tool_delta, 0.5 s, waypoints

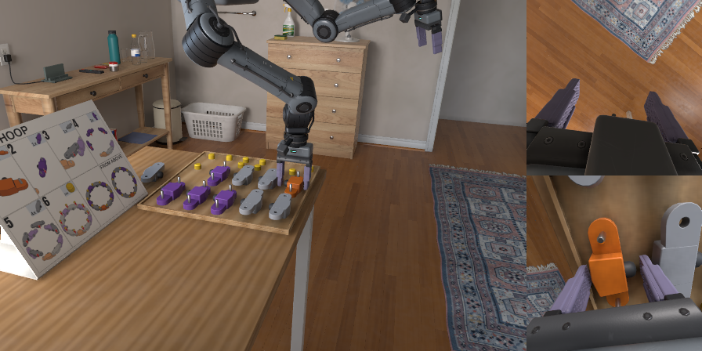R 101 534 1176, 0 100 0, -96 0 29, 68. L 590 183 1590, 31 94 16, 18 11 -98, 94. Base. Camera 561, 1 40 92, 100 -2 0

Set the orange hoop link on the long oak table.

R500500500500499499478 L500500500 B500500500
